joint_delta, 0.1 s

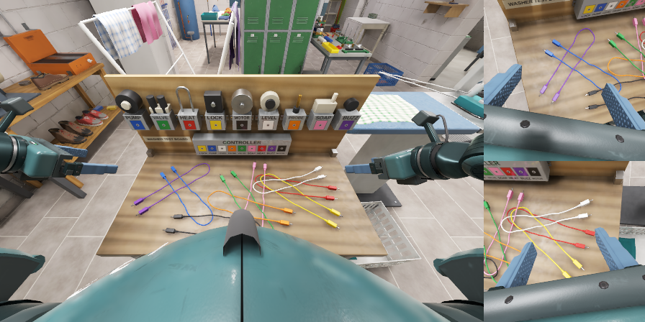R joints 40 104 -51 137 72 -41 30, 386 -330 240, 58 20 -79, 31 -95 -1, 81. L joints 45 114 -53 132 102 -36 -6, 373 366 272, 56 -28 -78, -45 -90 0, 110. Torso joints 449. Base. Head 0 49. Camera 107 0 574, 66 0 -75, 0 -100 0

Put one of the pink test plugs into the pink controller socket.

R488356525501362367629460 L533473498444609422331500 B500500500
